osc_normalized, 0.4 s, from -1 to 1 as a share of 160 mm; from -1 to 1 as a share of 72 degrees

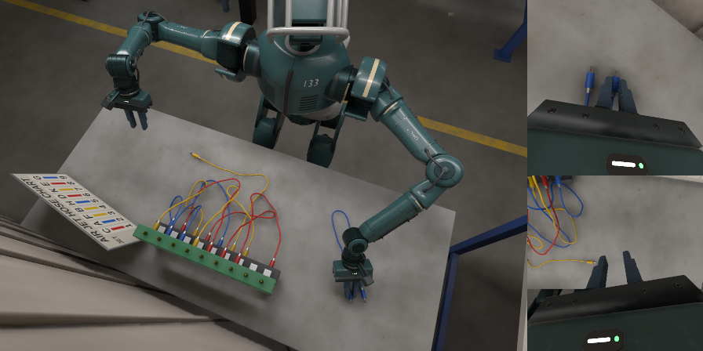R 361 -432 1033, 32 6 -95, 17 -99 0, 28. L 580 383 823, 57 27 -77, 42 -91 -1, 12. Base. Camera 742 191 1935, -36 -18 -91, -37 93 -3

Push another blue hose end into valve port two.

[0.000, 0.000, 0.000, 0.000, 0.000, 0.000, 0.48, -0.019, -0.298, 0.434, -0.001, -0.002, -0.032, 1.00, 0.000, 0.000, 0.000]
